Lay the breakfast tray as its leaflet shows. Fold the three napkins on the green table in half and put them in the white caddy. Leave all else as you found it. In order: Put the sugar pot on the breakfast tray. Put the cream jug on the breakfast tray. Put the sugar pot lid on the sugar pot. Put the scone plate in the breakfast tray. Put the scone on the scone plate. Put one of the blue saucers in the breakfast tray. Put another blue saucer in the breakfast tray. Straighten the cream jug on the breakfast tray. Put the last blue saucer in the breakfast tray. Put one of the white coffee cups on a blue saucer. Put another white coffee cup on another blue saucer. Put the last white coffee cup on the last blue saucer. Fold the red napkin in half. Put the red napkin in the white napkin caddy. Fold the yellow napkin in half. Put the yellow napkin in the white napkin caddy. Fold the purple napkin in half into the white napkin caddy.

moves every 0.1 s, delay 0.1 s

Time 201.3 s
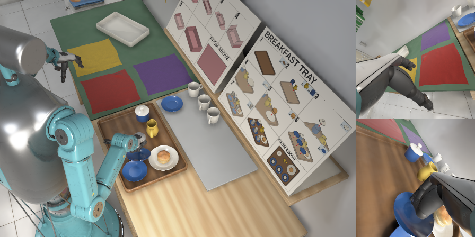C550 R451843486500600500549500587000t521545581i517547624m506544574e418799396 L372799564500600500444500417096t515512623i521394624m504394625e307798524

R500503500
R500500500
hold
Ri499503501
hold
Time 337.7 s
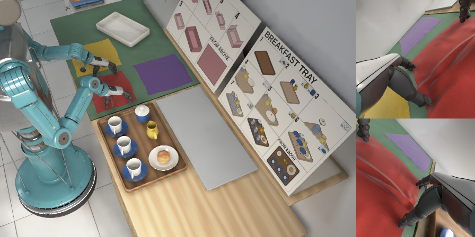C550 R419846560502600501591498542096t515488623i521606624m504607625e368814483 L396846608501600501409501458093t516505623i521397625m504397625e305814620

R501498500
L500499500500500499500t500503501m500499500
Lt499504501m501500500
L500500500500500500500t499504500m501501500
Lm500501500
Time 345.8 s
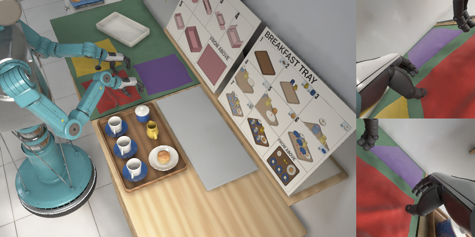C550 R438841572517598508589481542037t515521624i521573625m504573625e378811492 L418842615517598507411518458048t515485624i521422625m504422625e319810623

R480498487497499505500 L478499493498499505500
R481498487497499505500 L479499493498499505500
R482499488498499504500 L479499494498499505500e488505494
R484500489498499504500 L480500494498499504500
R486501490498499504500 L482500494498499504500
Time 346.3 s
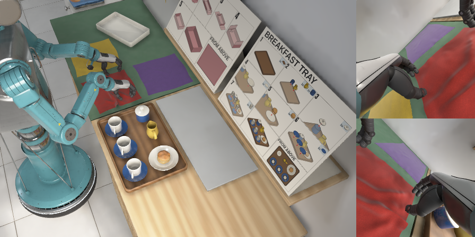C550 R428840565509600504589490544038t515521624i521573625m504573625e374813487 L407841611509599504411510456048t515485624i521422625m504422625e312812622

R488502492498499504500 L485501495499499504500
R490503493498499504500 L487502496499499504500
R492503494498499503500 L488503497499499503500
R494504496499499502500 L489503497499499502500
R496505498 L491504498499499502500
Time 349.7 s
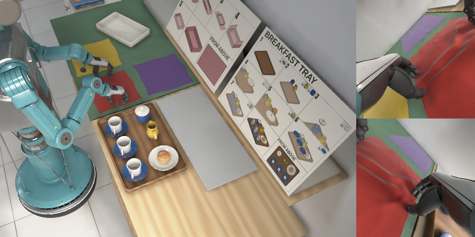C550 R420845560501600500589499546031t515522624i521568625m504568625e371814483 L395846608501600500411501454042t515484624i521426625m504427625e305814619

R501503500t500501500i500495500m500495500 Li500506500m500504500
R501502500i500495500m500495500 L500502500t501499500i500506500m500504500
Ri500495500m500495500 Li500507500m500504501
Rt500501500i500495500m500495500 L500503500i500507499m500504500
Ri500494500m500495500 Li500508499m500505500
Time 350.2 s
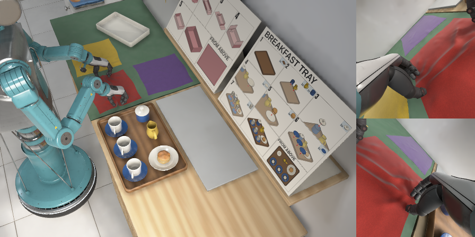C550 R420845560501600500589499546024t515521625i521560626m505560625e371814483 L396845608502600500411501454036t515483624i521431626m504433626e305814619

R500503500i500494500m500495500 Li500503499m500506500
Ri500494500m500495500 Lm500505500
Ri500494500m500495500 Lm500505500
Ri500493499m500495500 Lm500506500
Rm500495500 Lt500496500i500501500m500501499
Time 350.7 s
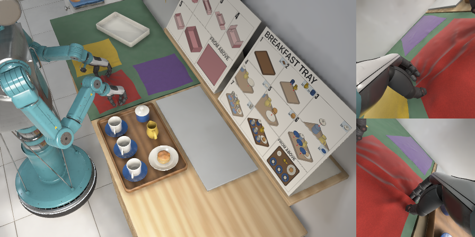C550 R420845560501600500589499546016t515521625i521552626m505552626e371814483 L396845608502600500411501454032t515483624i521434625m504439626e305814619

Rt501506499i500498499m500499499 Lt500489499i500505499m500503498
Rt501514498i499496498m500497498 Lt501484498i499509498m500505498
Rt502520496i499493497m500496497 Lt501482496i499510497m500505498
R501502500t502521495i499493497m500495498 Lt501484497i500508498m500505499
Rt502517496m500495499 Lt501489497i500506499m500504499
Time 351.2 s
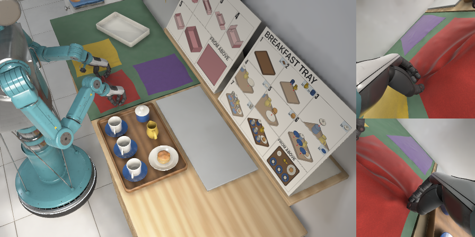C550 R420846560501600500589499546001t515528624i520541622m504547623e371814483 L395846607501600500411501454010t516469622i520444623m504444623e305814619

R501502500 Lt501493499m500504500
Ri500494497 L500502500t500495499i500503499m500504499
R501503500t502517495m500497499 Lt500496499i500504499m500504499
L500503500t500496499i500505499m500504500
Lt500495499
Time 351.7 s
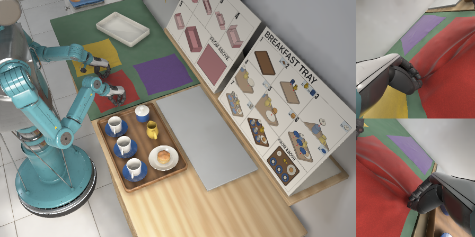C550 R420846560501600500589499546000t515530624i521543623m504544624e371814482 L396846608501600500411501454000t516462621i521447623m504449623e305814619

Rt502517495 Lt500494499i500505499m500504500
Lt500493498i500506498m501504499
Lt500492498m501505499
R501502500 Li499507498
hold
Lm500505499
R500503499 Lt500490497i499508497
L498503499m500504499
hold
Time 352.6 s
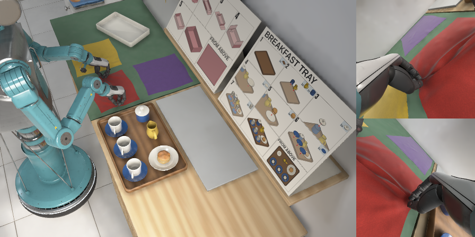C550 R420846560501600501589499546000t515531624i521544623m504544624e371814483 L396846608502600500411502454000t517463623i520449624m505453624e305814619

Li500508497m500504498
Lt500489496
hold
Li499509497
hold
Lm500504499
Lt500488496
Li499509496
Lt500487496
R500502500 Lm501503498
R500501500 L499502500i499510496
R500500500 L499501500
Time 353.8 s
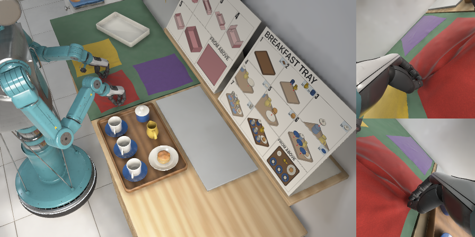C550 R420846560501600501589499546000t515532624i521544623m504544624e371814483 L396846608502600500411502454000t516463623i521450625m504456624e305814619

R500499500 L499500500
R500497500 L499498500
R500496500 L500497499
R500495500 L501495499
R500494500 L501494500
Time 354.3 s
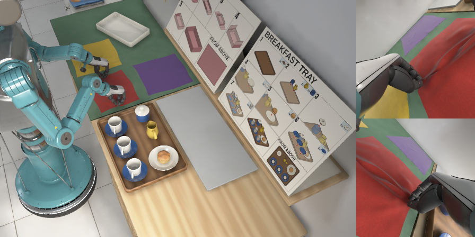C550 R420845560501600500589499546000t515532624i521544623m504544624e371814483 L395845608501600500411501454000t516463623i520450625m504455624e305814619

R500494501 L500494500
R500494501 L500494500
R500493501 L500493499
R500492500 L500492499
R500492500 L500492500
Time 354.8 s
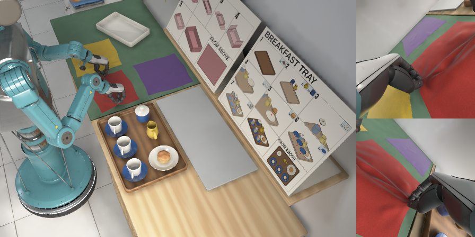C550 R420841560501600500589499546000t515532624i521544623m504544624e372813483 L396842607501600500411501454000t516463623i520450625m504455624e306814619

R500492500 L501492500
R500494501 L501494500
hold
L500499500
hold
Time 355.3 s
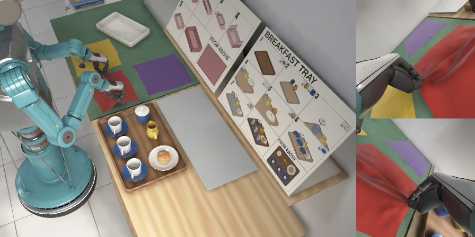C550 R420838561501600501589499546000t515532624i521544623m504544624e372813484 L396838607501600500411501454000t516463623i520450625m504455624e308814619

hold
R500499500 L500499500
R500497500 L500497500
R500494500 L501494500
R500492500500500499500 L501491499501500500500
R500489501 L500489499501500499500
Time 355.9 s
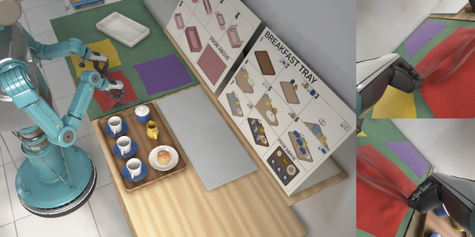C550 R420836561501600501589499546000t515532624i521544623m504544624e373813485 L396837607501600500411501454000t516463623i520450625m504455624e308814619

R500488501501500499500 L500487499
R500486501501500499500 L500486500501500499500
R500485500501499498500 L501484500501500499500
R500484500 L501484500501500499500
R500483500500500499500 L501483500501500498500e507497504
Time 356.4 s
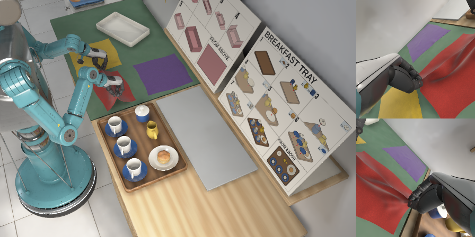C550 R420829561504600502588496547000t515532624i521544623m504544624e374813486 L396829607503600502411504454000t516463623i520450625m504455624e311813619

R500482501500500499500 L500483500e508495509
R500482501501500498500 L500482501501500499500e509495509
R501482500 L501482500501500499500e510494510
R501482500501500498500 L501482500501500498500e510495508
R500482500 L500482500e509496504
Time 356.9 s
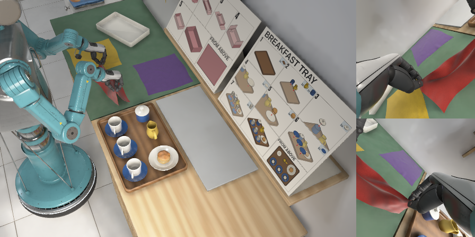C550 R421820561506600503588493547000t515532624i521544623m504544624e377812488 L397820607506600504411507454000t516463623i520450625m504455624e315811622

R500483500501500499500 L500483500500500499500e509497501
R500484500501500499500 L501484500501500499500
R500487501 L501487500501500499500
R501491501500500499500 L500491500
R501494500 L500494501500499499500
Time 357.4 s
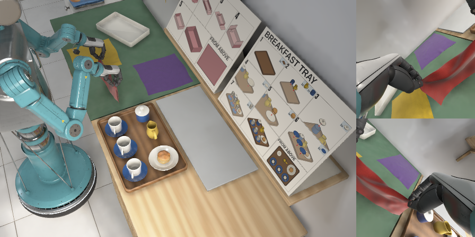C550 R421812561508600505588491547000t515532624i521544623m504544624e380810491 L397813607508600505412509454000t516463623i520450625m504455624e320809624

hold
L500499500
hold
hold
hold
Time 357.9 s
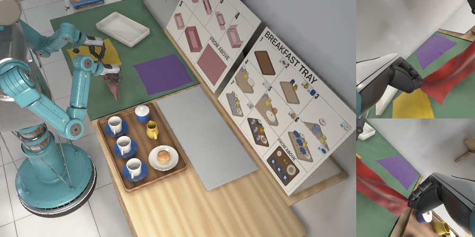C550 R421811561509599505588490547000t515532624i521544623m504544624e381810492 L397811607509599505412510453000t516463623i520450625m504455624e320809623

hold
hold
hold
hold
hold
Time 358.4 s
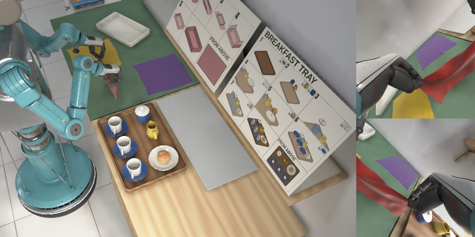C550 R421811561509599505588490547000t515532624i521544623m504544624e381810492 L397811607509599505412510453000t516463623i520450625m504455624e320809623

hold
hold
hold
hold
hold
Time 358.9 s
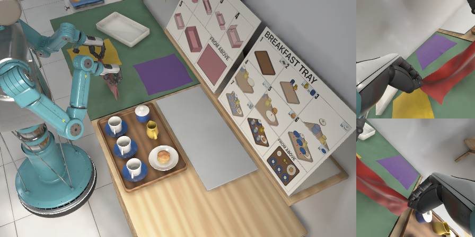C550 R421811561509599505588490547000t515532624i521544623m504544624e381810492 L397811607509599505412510453000t516463623i520450625m504455624e320809623

hold
hold
B501501501
B504508507
B508520517
B513533528
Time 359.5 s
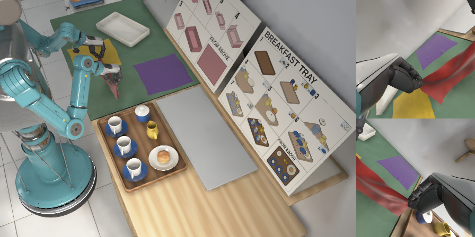C550 R421811563509599505587490547000t515532624i521544623m504544624e381810494 L396811609509599505412510453000t516463623i520450625m504455624e320809625

B518543537
L500500502 B521551543
B523556547
B523558549
B523556549
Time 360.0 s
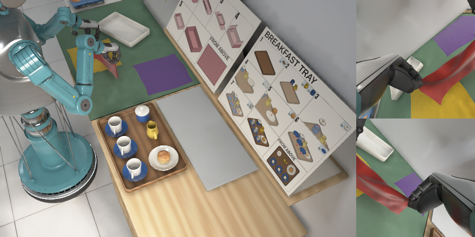C550 R415811599508600506581490558000t515532624i521544623m504544624e384810530 L385811642508599506419510442000t516463623i520450625m504455624e305809651

B521552546
B519546540
B515537532
B511526523
B506514512
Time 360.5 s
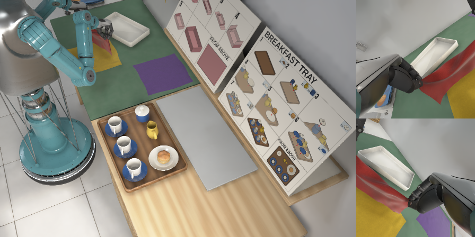C550 R398811650507600507569490571000t515533624i521544623m504544624e381810572 L361811687507599507431510429000t516463623i520450625m504455624e284809678

R501499498501500500500
hold
R500500499
hold
hold
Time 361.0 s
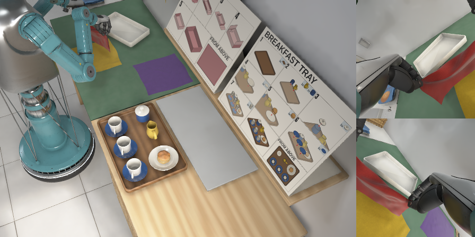C550 R396811655507599508568490573000t515533624i521544623m504544624e381810577 L358811691507599508432510427000t516463623i520450625m504455624e281809681

hold
hold
hold
hold
hold
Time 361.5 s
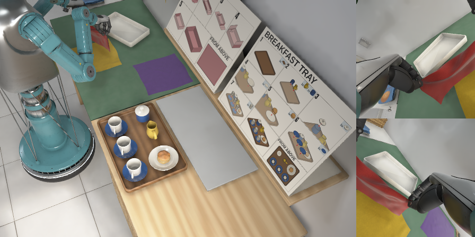C550 R396811656507599508568490573000t515533624i521544623m504544624e380810577 L358811691507599507432510427000t516463623i520450625m504455624e281809682

hold
hold
hold
R502499502 L501499501
R504497504500499500500 L503498502500499500500
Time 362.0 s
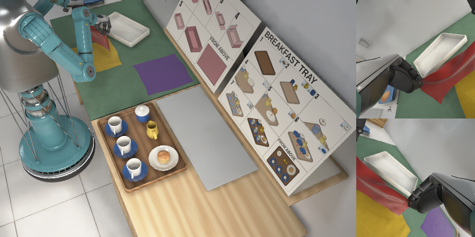C550 R396811656507599508568490573000t515533624i521544623m504544624e380810577 L358811691507599507432510427000t516463623i520450625m504455624e281809682

R508495507501498499500 L506495505501498499500
R512494510501498499500 L509493507501498499500
R515492513501497499500 L511491509501497499500
R517490515501496499500 L512491510501497499500
R518491516501496499500 L513491511501496499500
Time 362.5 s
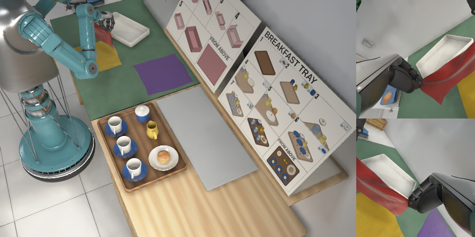C550 R402808661508599509565488575000t515533624i521544623m504544624e383808580 L362808695508599509435512425000t516463623i520450625m504455624e285808682

R518492516501497499500 L514491511501497499500
R518493516501498500500 L515493513501497499500
R517495517501498500500 L516495516
R517497518e514488509 L518497518
R518499519e518485507 L519499519e509488514
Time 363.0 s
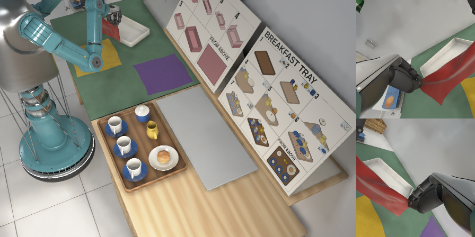C550 R411804669508599510561487578000t515533624i521544623m504544624e388803586 L370804702508599511439514422000t516463623i520450625m504455624e292804684

R519499518e515486508 L520500520e507484520
R518500518 L519500521e506482522
R516501517 L517501520e505483519
R515502516 L515502518e504485517
R511505512 L512505513e502489512
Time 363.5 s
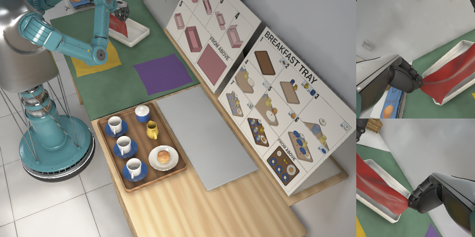C550 R420804679508599510561487578000t515533624i521544623m504544624e395797592 L380804712508599511439513422000t516463623i520450625m504455624e297796693

R507509507 L508509508e499494508
R502512502 L504512503
R499514498 L500514500
R498514497 L498514497
R498513497 L497514497
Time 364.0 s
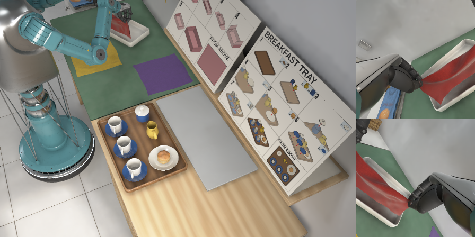C550 R422810681508599510561487578000t515533624i521544623m504544624e394797592 L382810715508599511439514422000t516463623i520450625m504455624e296794696

R498511497 L498512497
R498510498 L498511497
R499508499 L498510497
R499508499 L498509498
R500509500 L499509500
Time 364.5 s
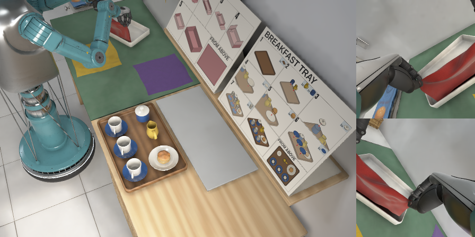C550 R421815680508599511561486578000t515533624i521544623m504544624e392800590 L381816713509599511439514422000t516463623i520450625m504455624e294797695

R501510501 L500509501
R502510502 L501509501
R502509503 L502509501
R502508503 L502508501
R501507502 L501506502
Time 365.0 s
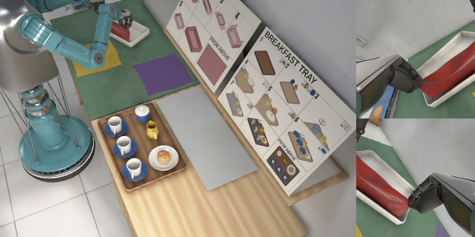C550 R422820681508599511561487578000t515533624i521544623m504544624e391801589 L382820714508599511439514422000t516463623i520450625m504455624e292798694

R501506501 L501504501
R501504501 L500503501
hold
hold
hold
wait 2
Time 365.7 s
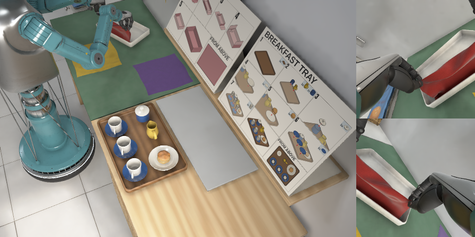C550 R422822681508599511561486578000t515533624i521544623m504544624e391801589 L382822714509599511439514422000t516463623i520450625m504455624e292798693

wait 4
R499497499 L500497500
R499494498 L500494499
R499491498 L500491499
R498488497 L500488499
R498487497 L499487499
R498487498 L499488498
